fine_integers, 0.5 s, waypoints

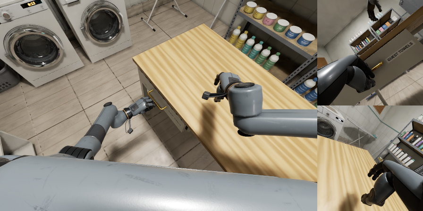R 463 -199 985, 17 -2 -98, 97 -17 17, 54, tips 16 11 124, 27 82 125, 6 82 125, -16 82 121. L 519 81 703, 47 -56 -68, -45 52 -73, 3, tips 17 -37 123, 24 -57 125, 6 -57 125, -13 -57 121. Base. Head 5 62. Camera 112 6 1483, 47 4 -88, 9 -100 0
46286,-19886,98520,23013,19370,1797,5398,1646,1145,12353,2676,8197,12450,560,8190,12464,-1574,8214,12117,51916,8130,70330,-9205,24983,-10896,303,1704,-3730,12320,2435,-5669,12486,560,-5696,12465,-1347,-5704,12087,0,0,0,855,10801

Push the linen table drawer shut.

46409,-19944,98444,23025,19379,1789,5428,1653,1122,12352,2720,8211,12453,560,8239,12466,-1623,8256,12118,52828,7152,70233,-9224,25045,-10841,610,1711,-3742,12348,2444,-5662,12486,560,-6296,12665,-1370,-5658,12086,-1,0,1,833,10790
